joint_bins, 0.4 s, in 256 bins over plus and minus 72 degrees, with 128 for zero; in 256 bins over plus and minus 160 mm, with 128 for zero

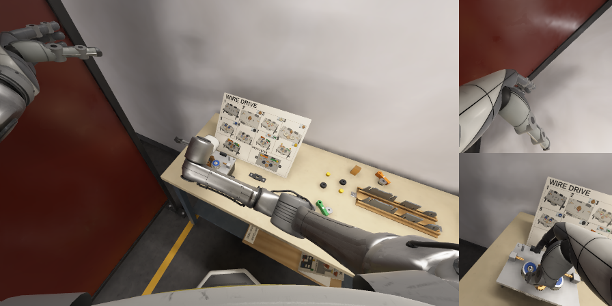R joints 35 0 -54 81 -11 -85 103, 645 87 143, 19 30 -94, 84 -55 0, 29, tips 13 19 134, 16 81 136, 7 47 79, -11 43 70. L joints 25 72 12 144 -147 77 -41, 552 291 634, 83 -56 -10, -56 -82 -7, 104, tips 9 10 133, 25 -112 135, 6 -113 135, -11 -113 131. Torso joints 889. Base. Camera 131 -1 781, 62 -3 -78, -5 -100 0

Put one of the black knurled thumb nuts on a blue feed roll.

128 128 128 129 128 128 128 69 128 128 128 128 128 128 128 128 129 128 128 128 128 128 128 128 128 128 128 255 128 128 128 128 128 128 128 128 128 128 128 128 128 128 128 128
